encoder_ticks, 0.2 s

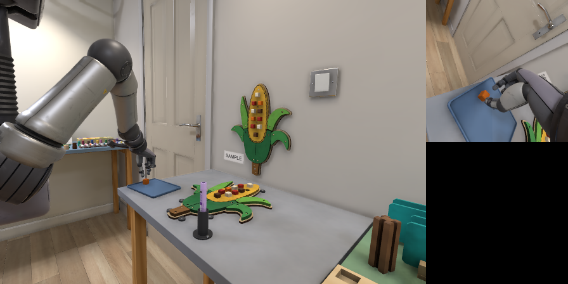R joints 145 2 48 113 -88 -29 80, 436 117 49, 0 -1 -100, 88 48 0, 11, tips 13 23 104, 13 57 106, 6 36 62, -9 33 55. Torso joints 607. Base. Camera 99 -676 286, 65 75 -13, 76 -65 2
3699,2076,2592,3334,1050,1719,2957,11,13,23,104,13,57,106,6,36,62,-9,33,55,607,0,0,2048

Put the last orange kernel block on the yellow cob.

3697,2074,2590,3333,1048,1721,2960,11,13,23,104,12,57,106,6,36,62,-9,33,55,607,0,0,2048
